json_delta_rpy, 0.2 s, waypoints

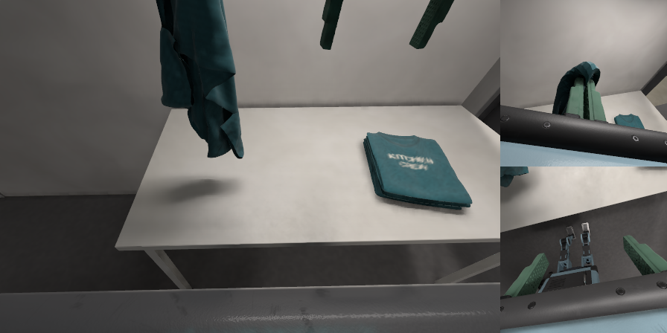R 402 -166 1351, 0 0 -100, 0 -100 0, 110. L 585 106 1663, 89 -37 -27, -39 -92 0, 4. Base. Head -1 47. Camera 97 -1 1438, 68 -1 -73, -2 -100 0

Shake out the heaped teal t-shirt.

{"right": {"position": {"x": -3.2, "y": 0.0, "z": 4.6}, "rotation": {"roll": 0.0, "pitch": -0.5, "yaw": 0.1}}, "left": {"position": {"x": -6.5, "y": -0.1, "z": 7.5}, "rotation": {"roll": 0.0, "pitch": -0.7, "yaw": -0.1}, "grip": 0.00}, "base": {"forward": 0.3, "left": 0.0, "turn_left": 0.0}}
